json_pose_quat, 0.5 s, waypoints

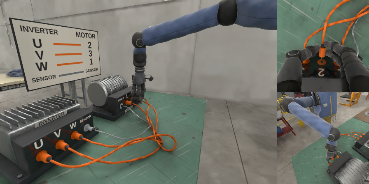R 929 -290 80, 0 -1 -100, -30 95 -1, 12, tips 0 -20 175, 15 11 177, -15 17 177. Base. Camera 360 299 389, 67 -68 -30, -71 -70 1
{"arm": {"position": [0.929, -0.290, 0.080], "rotation": [0.001, -0.150, 0.989, -0.003], "gripper": 0.012, "thumb": [0.000, -0.020, 0.175], "index": [0.015, 0.011, 0.177], "middle": [-0.015, 0.017, 0.177]}, "base": [0.000, 0.000, 0.000]}

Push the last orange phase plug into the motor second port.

{"arm": {"position": [0.941, -0.286, 0.081], "gripper": 0.000, "thumb": [0.000, 0.006, 0.162], "index": [0.015, -0.009, 0.167], "middle": [-0.015, -0.004, 0.168]}}
